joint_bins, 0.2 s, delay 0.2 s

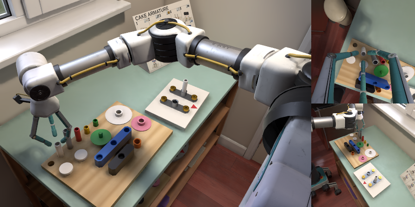R joints 83 14 -98 76 85 -79 155, 650 0 116, 0 0 -100, -4 -100 0, 33, tips 0 -23 200, 20 11 199, -20 12 200. Torso joints 427. Base. Camera 86 277 830, 39 -62 -69, -81 -58 7

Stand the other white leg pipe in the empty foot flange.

125 127 127 125 126 131 127 49 128 128 128 128 128 128 128 128 128 128 128 128 128
